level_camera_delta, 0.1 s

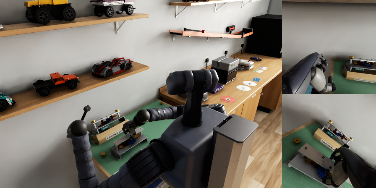R -92 776 956, -3 100 0, -68 -2 73, 18, tips 17 24 106, 17 69 108, 6 45 62, -10 42 56, -22 42 50. L -327 657 856, 24 79 56, 92 0 -39, 22, tips 16 -21 106, 17 -72 108, 6 -43 74, -10 -41 66, -21 -39 59. Base. Camera 848, -1 45 89, 100 3 0

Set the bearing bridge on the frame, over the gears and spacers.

R501505500500500500484t500509497i501490496m500500500r500500500l500500500 L500500500500500500501t500500500i500500500m500500500r500500499l500500500 B500500500
